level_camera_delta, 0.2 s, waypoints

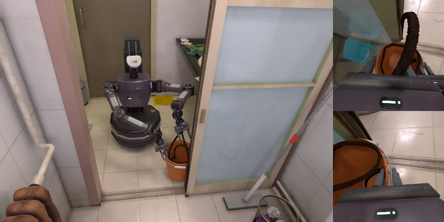R 48 1315 1234, 37 70 -61, -91 14 -39, 20. L 196 1119 1264, 35 88 -34, -92 26 -28, 68. Camera 1556, 2 56 83, 100 -4 0

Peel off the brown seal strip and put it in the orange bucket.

R500499500500500500495 L502490470510501495500
